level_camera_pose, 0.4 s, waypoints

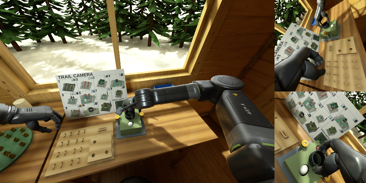R -40 458 341, 0 100 0, -56 0 83, 49, tips 15 13 124, 24 77 125, 6 77 125, -10 42 56, -22 42 51. L -361 390 208, 0 100 0, -73 0 -68, 13, tips 15 -33 125, 24 -61 126, 7 -61 126, -10 -41 66, -22 -39 59. Base. Camera 562, 1 65 76, 100 -1 0
R490615335500600500444500583049t500500500i500500500m500500500r500500500l500500500 L410598302500600500427500432013t500500500i500500500m500500500r500500500l500500500 B500500500

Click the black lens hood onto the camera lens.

R490617335500600500444500583035t502531493i498484497m500484496r500500501 L410598302500600500427500432012r500500499
